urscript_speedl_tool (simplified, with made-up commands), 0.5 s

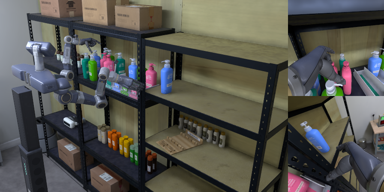R -49 653 1886, 63 48 61, 70 0 -72, 96, tips 15 -12 123, 21 106 124, 4 106 126, -12 106 122, -28 105 102. L -415 531 2477, 72 68 -11, -56 49 -67, 72, tips 15 12 123, 15 -106 123, 6 -44 74, -10 -40 67, -21 -39 60. Base. Camera 1139, 0 37 93, 100 0 0

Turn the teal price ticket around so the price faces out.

right: speedl(in_tool([0.000, 0.028, -0.002, 0.00, 0.00, 0.00]), a=5)
right: rq_move(0)
right: set_thumb([0.000, 0.000, 0.000])
right: set_index([0.000, 0.000, 0.000])
right: set_middle([0.000, 0.000, 0.000])
right: set_ring([0.000, 0.000, 0.000])
right: set_little([0.000, 0.000, 0.000])
left: speedl(in_tool([0.007, 0.008, 0.014, -0.06, 0.00, 0.10]), a=5)
left: rq_move(105)
left: set_thumb([-0.001, -0.031, 0.004])
left: set_index([-0.001, 0.035, 0.004])
left: set_middle([0.000, 0.000, 0.000])
left: set_ring([0.000, 0.000, 0.000])
left: set_little([0.000, 0.000, 0.000])
set_base([0.000, 0.000, 0.000])
